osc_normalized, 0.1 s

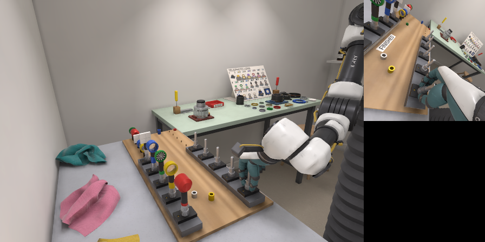R 468 -334 63, 0 0 -100, -58 -82 0, 14, tips 14 31 125, 24 60 125, 6 60 125, -10 42 56, -22 42 51. Base. Camera 979 -102 459, -67 -66 -34, -69 72 -4

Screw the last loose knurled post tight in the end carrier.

[0.003, -0.003, 0.000, -0.003, 0.002, 0.138, 1.00, -0.009, -0.037, 0.010, 0.006, 0.024, 0.006, -0.004, 0.018, 0.005, 0.001, 0.008, -0.003, 0.000, 0.000, 0.000, 0.000, 0.000, 0.000]
